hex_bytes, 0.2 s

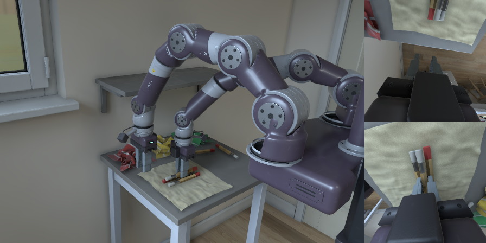R 26 594 1033, 1 100 0, -63 0 78, 16. L -110 523 943, 0 100 -1, 62 -1 -78, 31. Base. Camera 1407, 2 35 94, 100 -5 0

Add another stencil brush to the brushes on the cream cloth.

7F880082380681981BE3F800800800800800800ABA800800800
